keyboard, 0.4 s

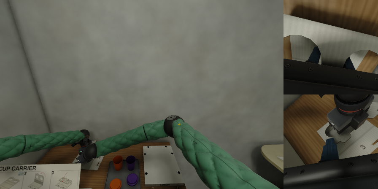R -415 672 581, -60 69 40, 56 0 83, 0. L -443 770 676, 0 100 0, 8 0 100, 42. Base. Camera 1564, 0 32 95, 100 0 0

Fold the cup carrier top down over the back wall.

R> d5 f31 L> r1 s1 x1
